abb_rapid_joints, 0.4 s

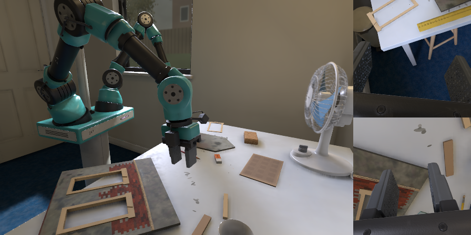R joints 9 46 85 -30 42 118, 724 -406 133, 14 -2 -99, 95 -28 14, 40. L joints 34 14 139 113 36 -11, 430 317 213, 77 -34 -54, -54 -79 -28, 94. Camera 864 -856 396, -33 90 -29, 94 34 1
T_ROB_R: MoveAbsJ [8.6,45.8,84.9,-30.1,41.5,117.7], vmax, fine, tool0;
T_ROB_R: g_MoveTo 39.6;
T_ROB_L: MoveAbsJ [33.9,14.3,138.9,113.0,36.0,-11.2], vmax, fine, tool0;
T_ROB_L: g_MoveTo 94.0;

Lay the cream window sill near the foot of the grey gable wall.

T_ROB_R: MoveAbsJ [1.6,61.2,66.2,-45.5,58.9,113.3], vmax, fine, tool0;
T_ROB_L: MoveAbsJ [33.9,14.4,138.9,112.8,36.0,-11.1], vmax, fine, tool0;
